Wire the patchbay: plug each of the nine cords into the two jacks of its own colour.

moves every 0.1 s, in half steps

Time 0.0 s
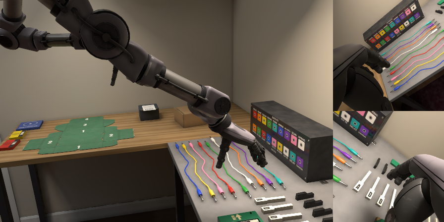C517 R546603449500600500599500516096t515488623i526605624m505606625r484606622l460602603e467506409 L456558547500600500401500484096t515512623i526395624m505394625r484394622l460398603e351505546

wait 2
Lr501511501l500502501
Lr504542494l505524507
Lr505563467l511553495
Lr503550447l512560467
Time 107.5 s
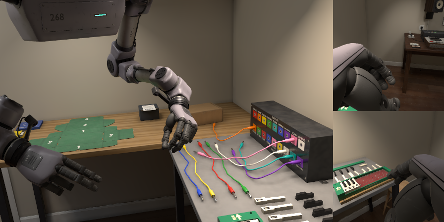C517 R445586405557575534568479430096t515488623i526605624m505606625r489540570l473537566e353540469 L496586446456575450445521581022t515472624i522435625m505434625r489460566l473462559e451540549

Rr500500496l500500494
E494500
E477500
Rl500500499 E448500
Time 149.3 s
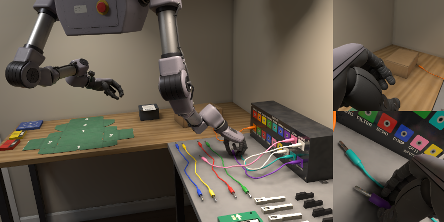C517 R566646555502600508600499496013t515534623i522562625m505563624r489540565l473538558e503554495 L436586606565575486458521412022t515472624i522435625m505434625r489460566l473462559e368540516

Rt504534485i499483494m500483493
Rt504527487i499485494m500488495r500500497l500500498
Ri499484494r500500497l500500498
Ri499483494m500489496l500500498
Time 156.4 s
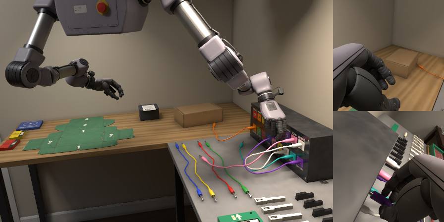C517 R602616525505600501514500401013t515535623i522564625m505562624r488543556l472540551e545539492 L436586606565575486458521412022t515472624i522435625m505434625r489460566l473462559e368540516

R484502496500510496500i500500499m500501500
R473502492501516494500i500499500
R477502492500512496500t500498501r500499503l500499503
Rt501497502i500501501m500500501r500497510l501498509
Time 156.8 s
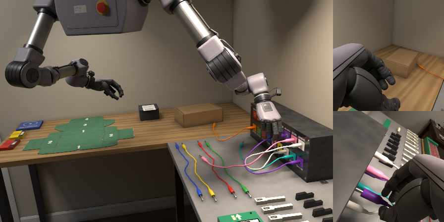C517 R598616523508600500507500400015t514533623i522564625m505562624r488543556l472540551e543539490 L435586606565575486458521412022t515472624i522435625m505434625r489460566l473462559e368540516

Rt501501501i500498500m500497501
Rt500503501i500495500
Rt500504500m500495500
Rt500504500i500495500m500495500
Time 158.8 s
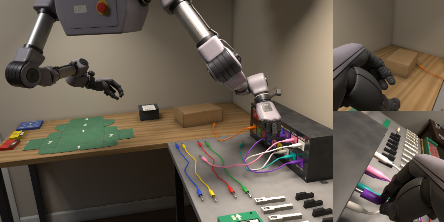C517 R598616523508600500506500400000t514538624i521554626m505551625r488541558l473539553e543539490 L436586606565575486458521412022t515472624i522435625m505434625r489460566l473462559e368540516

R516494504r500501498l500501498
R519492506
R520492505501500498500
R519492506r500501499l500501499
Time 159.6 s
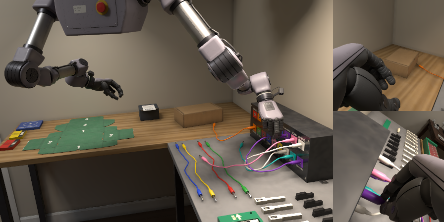C517 R600615524507600500506499400000t514538624i521554626m505551625r488543555l472540551e545538492 L435586606565575486457521412022t515472624i522435625m505434625r489460566l473462559e368540516

R519492506
hold
hold
hold
R517496507
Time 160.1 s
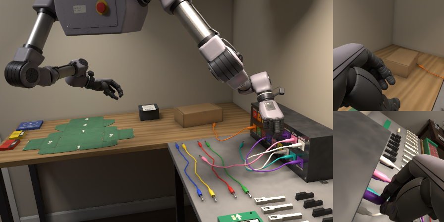C517 R601615524507600500506500400000t514538624i521554626m505551625r488543555l472540551e545538492 L435586606565575486458521412022t515472624i522435625m505434625r489460566l473462559e368540516

R521498507
R524496506
R526492507
hold
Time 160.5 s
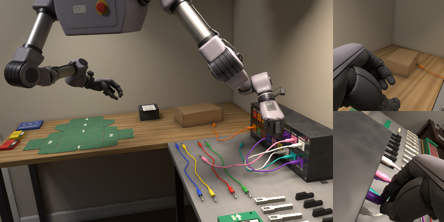C517 R601616524507600500505500400000t514538624i521554626m505551625r488543555l472540551e546538493 L435586606565575486457521412022t515472624i522435625m505434625r489460566l473462559e368540516

hold
hold
R511496504t507538479i498478489m500481488r500500501
R499500502t504521491i499492496m500494495r500499505l500499503
R497500501t502498499i501508500m500509499r500498508l500499504
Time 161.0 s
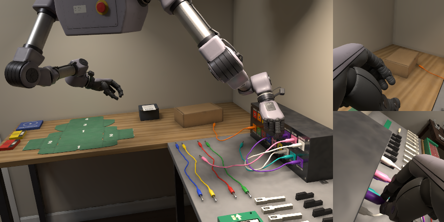C517 R601616524508600500506500400000t514538624i521554626m505552625r488542557l472540552e545539492 L435586606565575486458521412022t515472624i522435625m505434625r489460566l473462559e368540516

Rt501490501i501514501m500513500r500500507l501497506
Rt501488501i501511499m500512500r500499505l500498506
Rt500490501r500499503
Rt500497500i500500499m500502500
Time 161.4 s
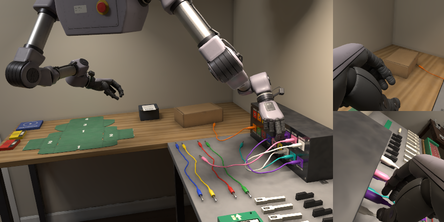C517 R601616524508600500506500400023t515528624i522567625m505566625r489541565l473537559e545539492 L436586606565575486458521412022t515472624i522435625m505434625r489460566l473462559e368540516

R498496499
R497490498t500501500r500500501
R488480498
R478470499
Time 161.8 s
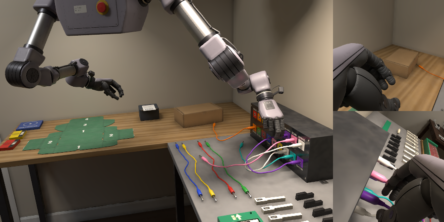C517 R600613524509600500506500400023t515528624i522566625m505566625r489540566l473537559e545537490 L436586606565575486458521412022t515472624i522435625m505434625r489460566l473462559e368540516

R459470500500492500500
R437474502500480500500
R417486504500462500500
R407494510499444502500
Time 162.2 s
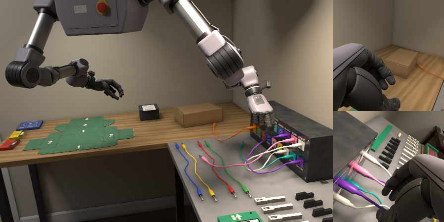C517 R590608524509600501516500401023t515528624i522566625m505566625r489540566l473537559e540535481 L436586606565575486458521412022t515472624i522435625m505434625r489460566l473462559e368540517

R404498515499430502500
R407502519500422500500
R409508520501418498500
R408514524501416498500
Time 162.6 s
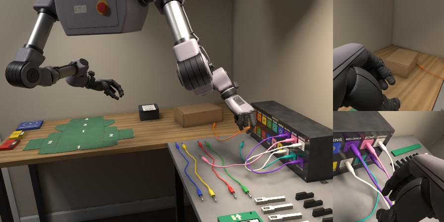C517 R568608528507600505567500426023t515528624i522566625m505566625r489540566l473537559e514540472 L436586606565575486458521412022t515472624i522435625m505434625r489460566l473462559e368540516

R410520525500416500500
R414526527501418498500
R416536527501418498500
R419546526501418498500
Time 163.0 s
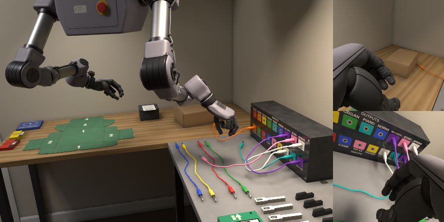C517 R552612533504600508595499469023t515528624i522566625m505566625r489540566l473537559e489537468 L436586606565575486458521412022t515472624i522435625m505434625r489460566l473462559e368540516

R429556524500420500500
R438566520502424501500
R452572517502438501500
R465572510502456501500
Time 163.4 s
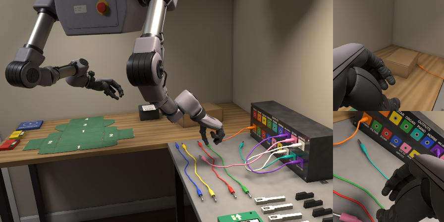C517 R537625538500600508596498527023t515528624i522566625m505566625r489540566l473537559e482535466 L436586606565575486458521412022t515472624i522435625m505434625r489460566l473462559e368540516

R479560509502474501500
R491542504502488501500
R497524501
R498510499
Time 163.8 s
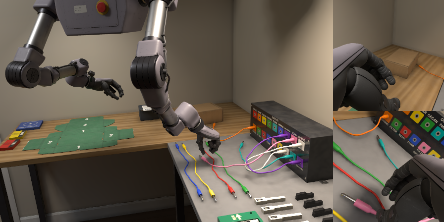C517 R535635539499600508592498538023t515528624i522566625m505566625r489540566l473537559e484537469 L436586606565575486458521412022t515472624i522435625m505434625r489460566l473462559e368540516

hold
hold
R497510505
R494520510
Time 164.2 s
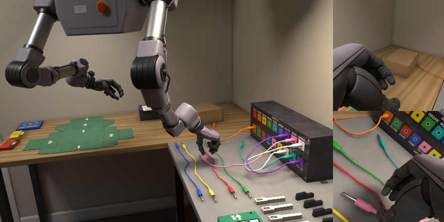C517 R534636539499600509592498538023t515528624i522566625m505566625r489540566l473537559e484538469 L436586606565575486458521412022t515472624i522435625m505434625r489460566l473462559e368540516

R493532517500498500500
R493538517
R496536511
R498530503
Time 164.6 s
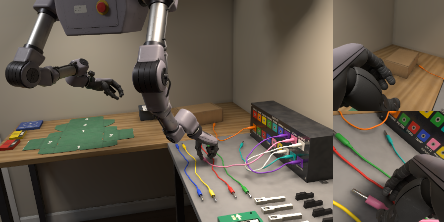C517 R533642542499600509592498539023t515528624i522566625m505566625r489540566l473537559e485542474 L436586606565575486458521412022t515472624i522435625m505434625r489460566l473462559e368540516

R500522500
R500516500
R500508500
Rt500502500i500499500m500499500
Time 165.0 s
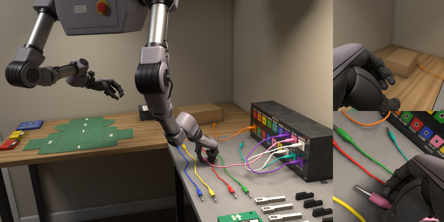C517 R533646542498600509592498539023t515528624i522566625m505565625r489540566l473537559e486543476 L436586606565575486458521412022t515472624i522435625m505434625r489460566l473462559e368540516

Rt500504500i500496500m500496500
hold
Rt500505500i500496500m500496500
Rt500505500i500496500m500496500
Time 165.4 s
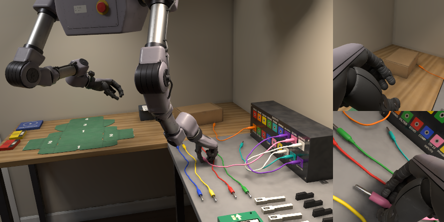C517 R533646542498600508592499539018t515529625i522562625m505562625r489540566l473537559e486543475 L436586606565575486458521412022t515472624i522435625m505434625r489460566l473462559e368540516

Rt500506500i500496501m500496501
Ri500496500m500496500
Rt500508499i499494500m500495500
Rt500509499i499493499m500495500
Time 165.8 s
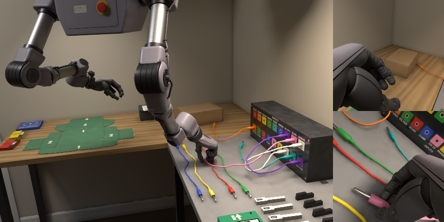C517 R533645542498600509592499539012t515530625i521557626m505556625r489540566l473537559e486543475 L436586606565575486458521412022t515472624i522435625m505434625r489460566l473462559e368540516

Rt500509499i500499500m500495500
Rt500506499i500498499m500500499
Rt502520494i499492497m500495497r500500498l500500499
Rt503533486i499485493m500489493r500500497l500500497
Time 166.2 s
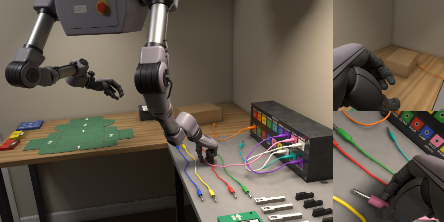C517 R532645542498600509592499539009t515531626i521555626m505554625r489540566l473537559e486543475 L436586606565575486458521412022t515472624i522435625m505434625r489460566l473462559e368540516

Rt505540480i498480491m500484491
Rr500500497l500500497
Ri498480491m500484491r500500497l500500498
Rt505538482l500500498
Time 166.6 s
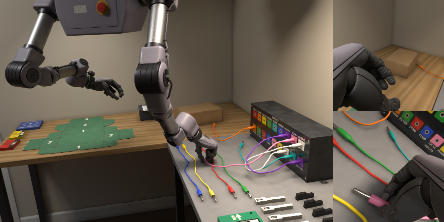C517 R532646542498600509592499539006t515533625i521555626m505553624r489540562l473537556e486543475 L436586606565575486458521412022t515472624i522435625m505434625r489460566l473462559e368540516

Rr500500497l500500498
hold
R502504501r500501497l500501498
R502498501
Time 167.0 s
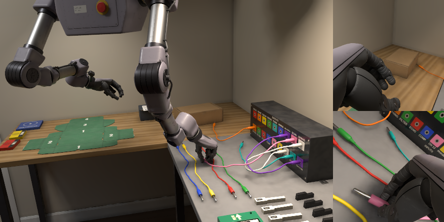C517 R532646542498600509592498539006t515533625i521555625m505553624r489540559l473537554e486543475 L436586606565575486458521412022t515472624i522435625m505434625r489460566l473462559e368540516

R502488501
R500470500i498479490r500501498l500501499
R500452500500504500500t505531487i499482492m500487493
R504436500500516500500t504528489i499484493m500489494l500501499
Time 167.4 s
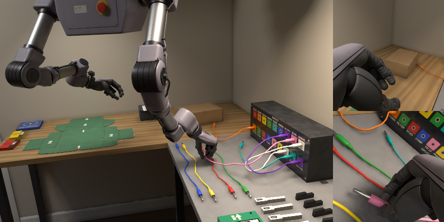C517 R533641542498600509592498539006t514533625i521555626m505554624r488542557l473539552e483541473 L436586606565575486458521412022t515472624i522435625m505434625r489460566l473462559e368540516

R511426501500528500500r500501499l500501499
R518422501500544500500t504530488i499483493m500488494
R527422501500556500500t505533486i498481492m500486493
R541428505500566500500t505536483i498480491m500485491
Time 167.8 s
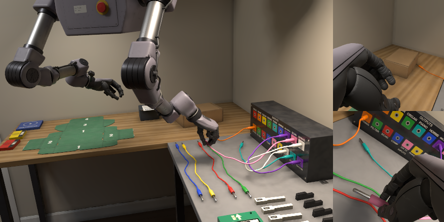C517 R536624542500600509600499510006t515533625i521555626m505554625r488543555l472540551e476538472 L436586606565575486458521412022t515472624i522435625m505434625r489460566l473462559e368540516

R550436505498570499500t506538482i498479490m500484490
R562446505498570499500
R569458504500570500500
R579470505500574500500
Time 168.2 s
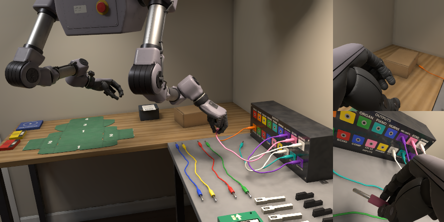C517 R548613543504600509592500461006t515533625i521555626m505553624r488543555l472540551e483545479 L435586606565575486458521412022t515472624i522435625m505434625r489460566l473462559e368540516

R585482508497574501500
R585498508497572501500
R584512506498570499500
R582526505498572499500
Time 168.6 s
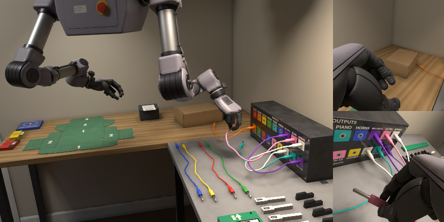C517 R565612544507600506561501421006t515533625i521555626m505553624r488543555l472540551e506552491 L436586606565575486458521412022t515472624i522435625m505434625r489460566l473462559e368540516

R577538506498570499500
R565550507498560499500
R556558506500546500500
R541560505500526500500
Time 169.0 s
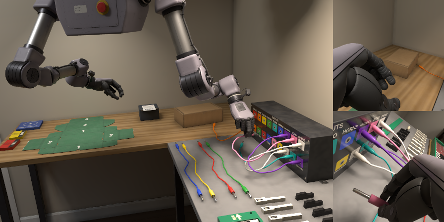C517 R579622545508600502522500402006t515533625i521555626m505553624r488543555l472540551e522554506 L436586606565575487458521412022t515472624i522435625m505434625r489460566l473462559e368540516

R531556501500512500500
R518542501500504500500
R509526500
R503514499
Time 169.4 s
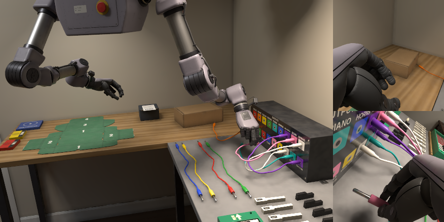C517 R584631545508600501516500401006t515533625i521555626m505553624r488543555l472540551e525554513 L436586606565575486458521412022t515472624i522435625m505434625r489460566l473462559e368540516

Rt505531487i499482492m500488493
R500500500t505528489i499483493m500489494l500501500
hold
R502500501t504528489
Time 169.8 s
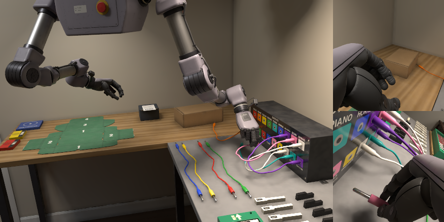C517 R584632545508600501516500401006t515533625i521555626m505553625r488543555l472541551e525554513 L436586606565575486458521412022t515472624i522435625m505434625r489460566l473462559e368540516

R509500500501502498500
R520500502501504498500
R532498504499506497500
R538498505499506497500
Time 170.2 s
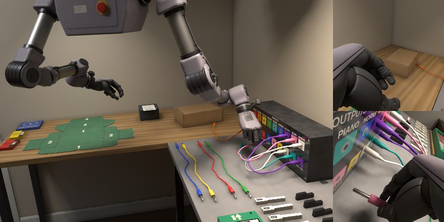C517 R587632546510600501514500401006t515533625i521555626m505553625r488543555l472541551e527554515 L436586606565575486458521412022t515472624i522435625m505434625r489460566l473462559e368540516

R538500505501506498500
R533500502
R528498504
R522500506
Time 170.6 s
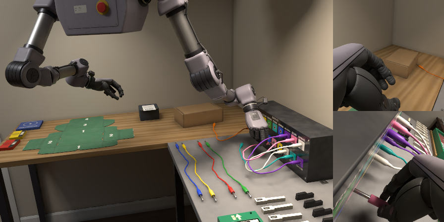C517 R594632546510599501511500401006t515533625i521555626m505553625r488543555l472541551e532552520 L436586606565575486458521412022t515472624i522435625m505434625r489460566l473462559e368540516

R519500504
R512498502
R510496503t504529488i499482492m500488494
Rt505533486i498480491m500487493
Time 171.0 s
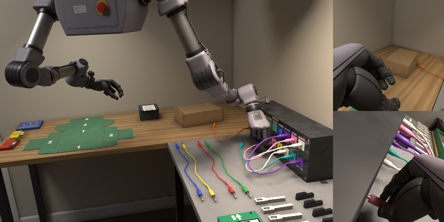C517 R596632547510600501511500401006t515533625i521555626m505553625r488543555l472541551e533552522 L435586606565575486458521412022t515472624i522435625m505434625r489460566l473462559e368540516

Rt506536483i498479489m500485491
Rt506537482i498478489m500484490
R508498502t507540479i498476487m500482489
R509498500t507543477i498475487m500481488
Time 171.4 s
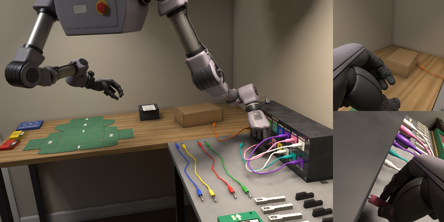C517 R596632547510600501511500401006t515533625i521555626m505553624r488543555l472541551e533552522 L435586606565575486458521412022t515472624i522435625m505434625r489460566l473462559e368540516

R511498501i498474486
R512496502t508543476
R514494503
R512494502
